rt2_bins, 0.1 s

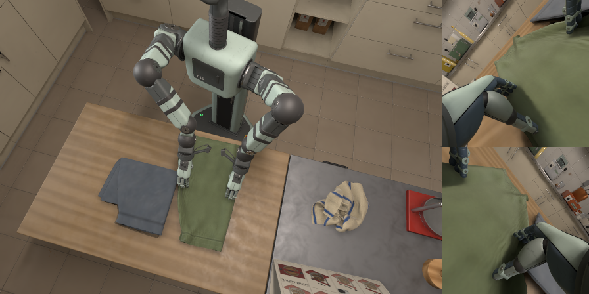R 482 104 29, -2 4 -100, 97 26 -1, 76, tips 13 -5 105, 18 82 106, 3 85 106, -10 85 102. L 434 281 29, 2 -8 -100, -96 -26 0, 79, tips 12 6 105, 18 -85 105, 3 -85 105, -11 -85 102. Base. Camera 708 350 1142, -34 -16 -93, -48 88 3

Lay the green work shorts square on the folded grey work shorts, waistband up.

0 128 127 127 128 128 128 14 128 128 128 128 128 128 128 128 128 128 128 128 128 128 128 128 128 128 8 128 128 128 128 128 128 128 128 128 128 128 128 128 128 128
